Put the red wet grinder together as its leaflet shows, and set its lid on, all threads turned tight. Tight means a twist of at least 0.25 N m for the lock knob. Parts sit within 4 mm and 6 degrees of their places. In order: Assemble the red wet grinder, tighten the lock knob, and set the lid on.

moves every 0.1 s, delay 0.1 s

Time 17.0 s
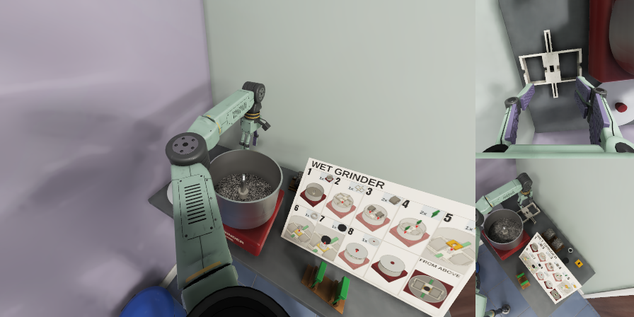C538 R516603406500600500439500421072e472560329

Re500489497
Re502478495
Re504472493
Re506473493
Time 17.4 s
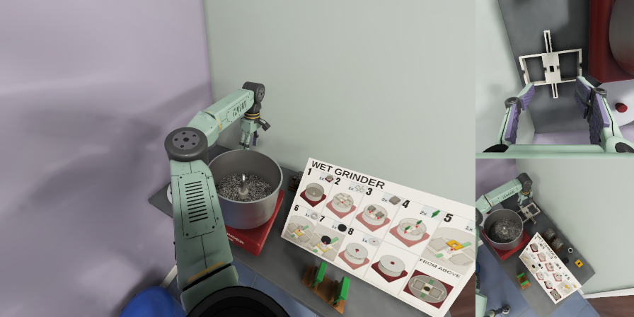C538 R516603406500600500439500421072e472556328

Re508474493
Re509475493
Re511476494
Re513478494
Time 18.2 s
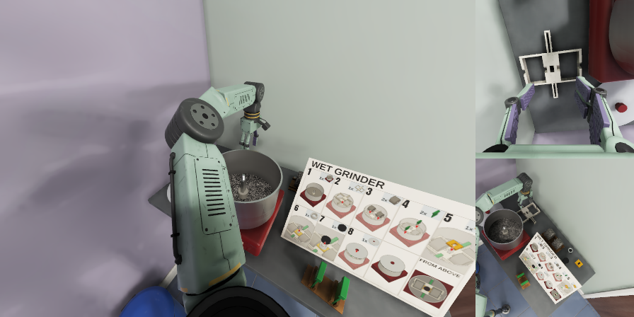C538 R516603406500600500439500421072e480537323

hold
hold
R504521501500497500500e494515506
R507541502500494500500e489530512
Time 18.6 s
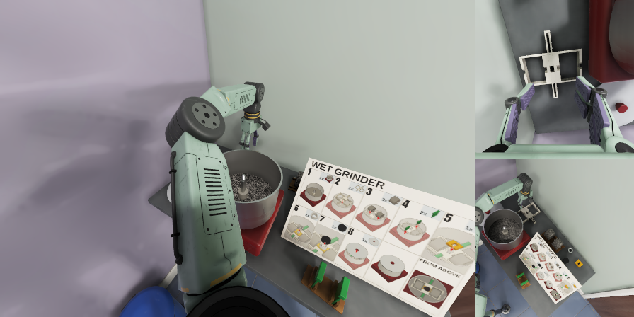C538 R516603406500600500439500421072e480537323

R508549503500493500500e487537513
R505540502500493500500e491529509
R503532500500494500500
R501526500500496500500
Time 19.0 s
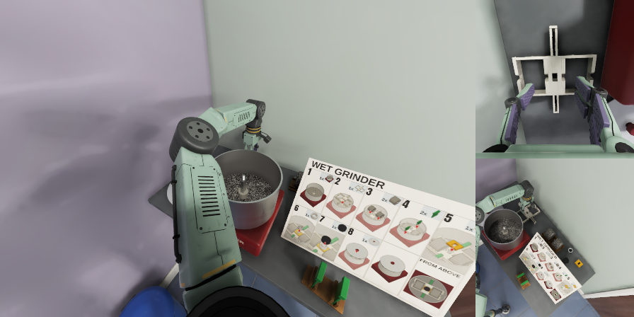C538 R519623407500600500448500415072e476551328

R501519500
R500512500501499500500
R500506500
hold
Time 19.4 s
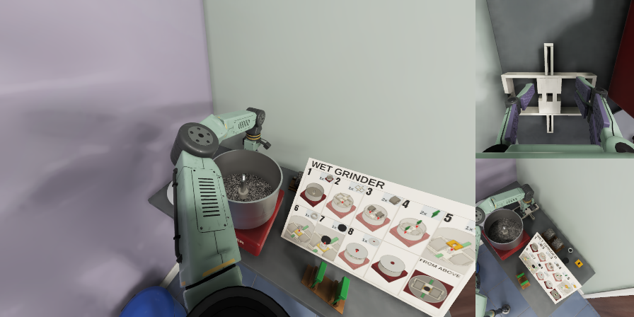C538 R519628407500600500449500414072e476553329

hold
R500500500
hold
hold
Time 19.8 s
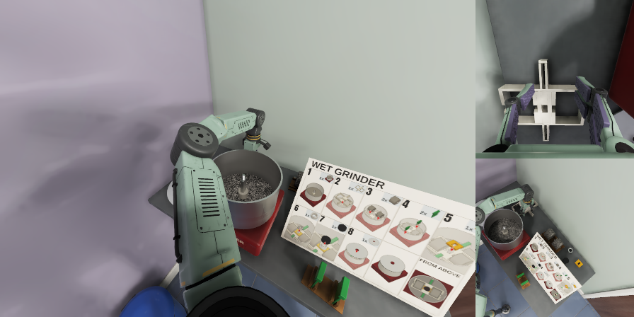C538 R519629407500600500449500414072e476553329

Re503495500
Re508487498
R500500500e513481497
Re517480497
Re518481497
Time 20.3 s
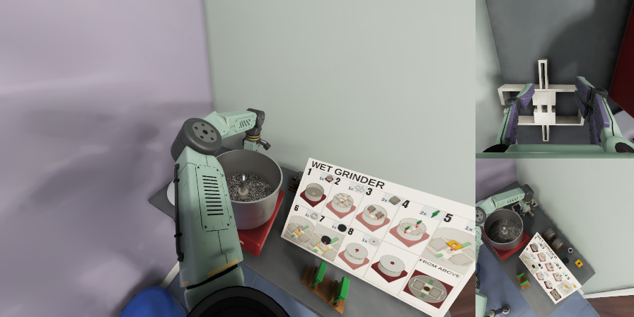C538 R519629407500600500449500414072e478549328

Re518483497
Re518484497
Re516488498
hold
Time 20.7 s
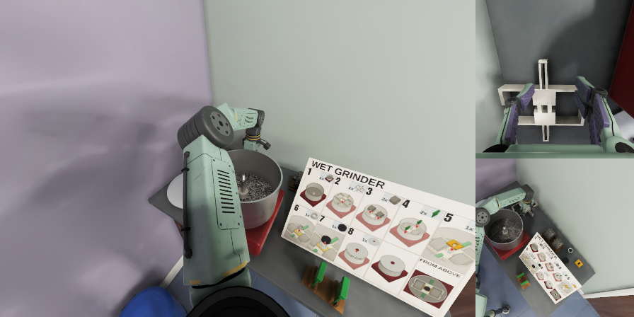C538 R519629407500600500449500414072e486542327

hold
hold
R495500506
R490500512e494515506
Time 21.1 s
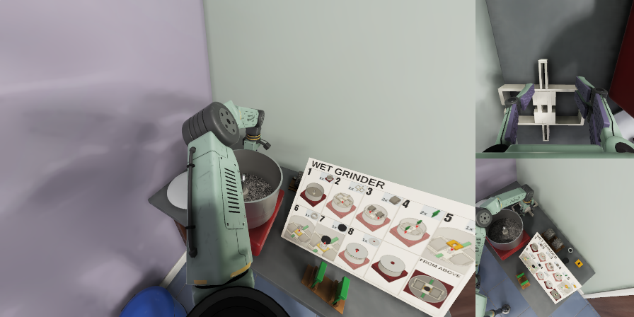C538 R519629407500600500449500414072e488540327

R486500517e492522509
R483500520500501500500e493526510
R485500519e498524509
R488500515e498521507
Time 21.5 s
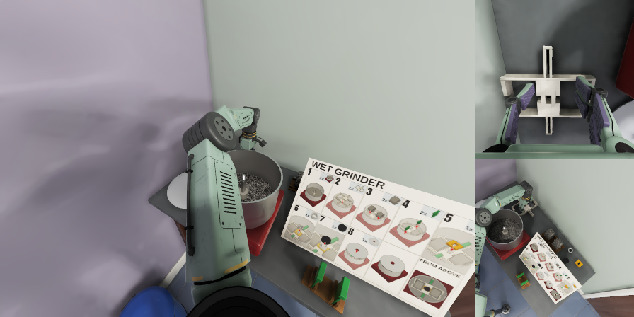C538 R514628413500600500449500414072e486548329

R493500510500500500500e500516505
R494500507e500512504
Re499507502
R499500501
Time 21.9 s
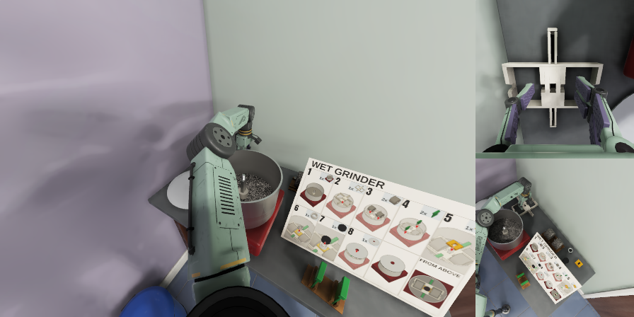C538 R510628418500600500448500414072e486555332

hold
hold
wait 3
R499501501
R498502502e498507502
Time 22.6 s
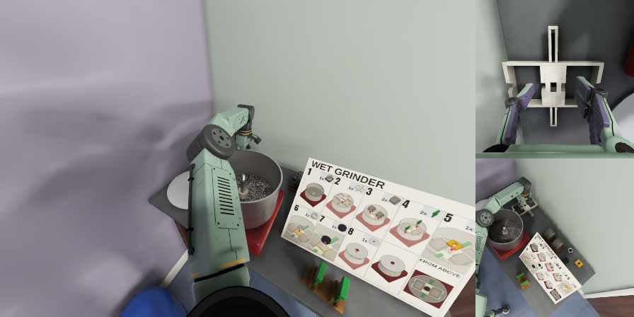C538 R510628418500600500448500414072e485555332

R498504503e499508502
R498504503e499508502
R499505503e501508502
R499505502
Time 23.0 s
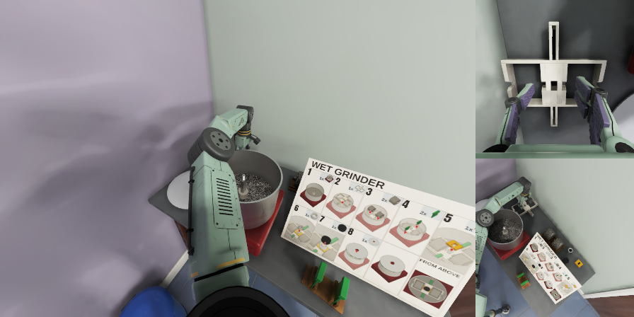C538 R509630419500600500448500414072e485558333

R499506501
R500505500
R500505500500499500500
R500505500
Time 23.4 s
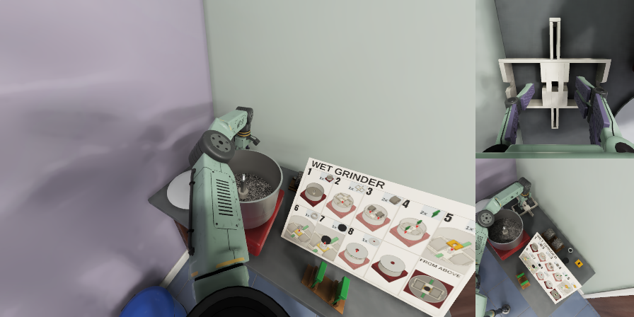C538 R509632420500600500448500414072e485560333

R500506500
R500506500
R500506500
R500505500
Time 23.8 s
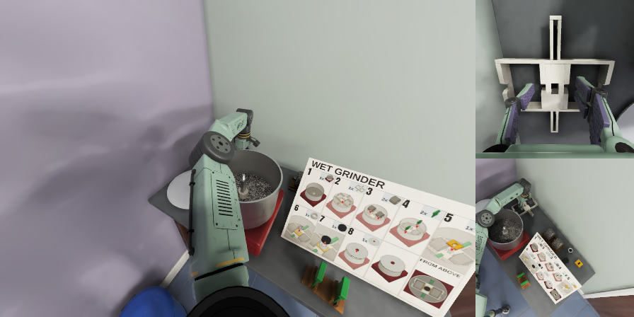C538 R509634420500600500449500414072e485561333

R500505500
R500505500
R500506500500500500488
R500506500
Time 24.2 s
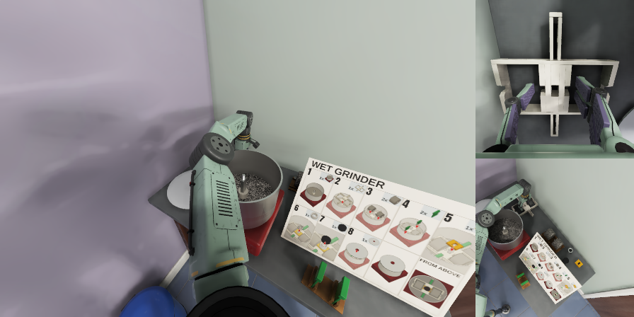C538 R509636420500600500449500414072e485562334

R500504500
hold
R500500500
R500500500500500500460
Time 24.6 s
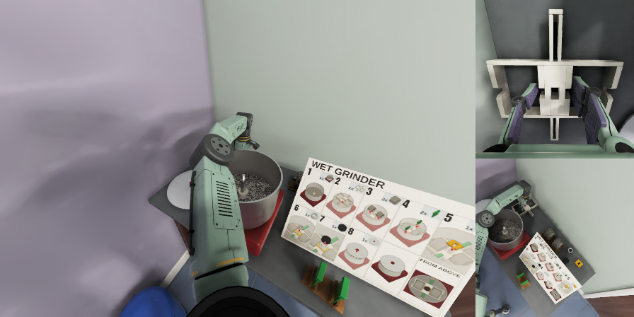C538 R509638419500600500449500414060e485563334

R499500500500500500460
R500500500500500500460
R500500500500500500460
R500500500500500500490
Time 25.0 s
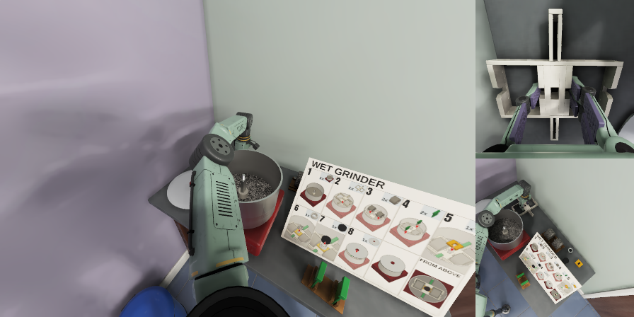C538 R509638419500600500449500414050e485563334

R500500500500500500490
R500500500500500500490
hold
hold
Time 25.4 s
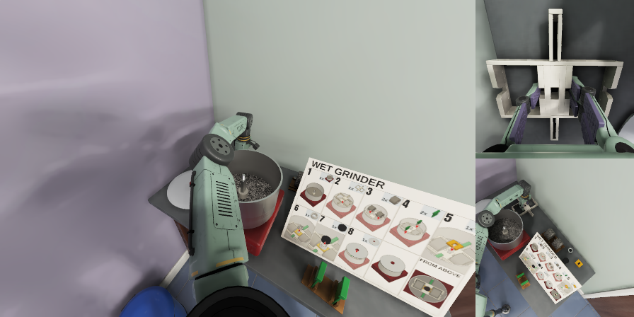C538 R509638419500600500449500414050e485563334

hold
R498491498
R496480495
R492467493
R488459492500498500500
R484455493500491500500e485480491
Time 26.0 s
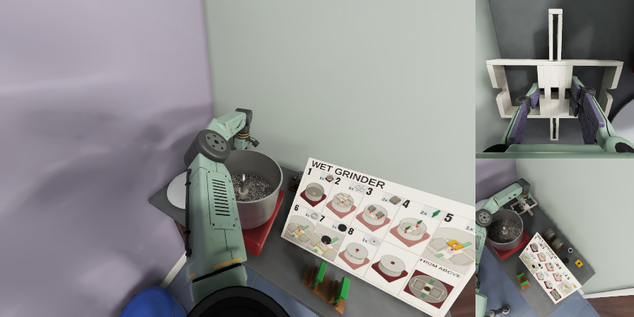C538 R507629417500600500449500414050e480555331

R481453493499484500500
R481455492499481500500
R481454490500481500500e487480489
R482453488500481500500e486481488
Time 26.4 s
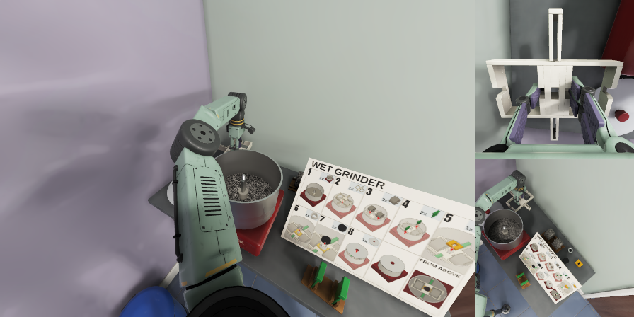C538 R500612415500600500466500406050e476549328

R482453487500480500500e486484488
R485454484499480500500e487486488
R486456481499481500500e485486486
R489456477500481500500e482485484
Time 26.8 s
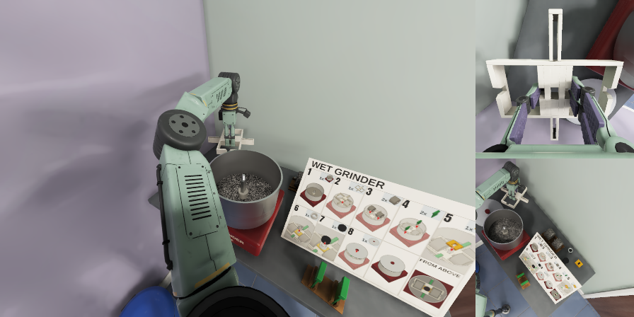C538 R492591408500600500497500400050e468541321

R492458473500481500500e480486482
R497462467499480500500e477490482
R502467463499481500500e476492481
R507473459499481500500e474495479
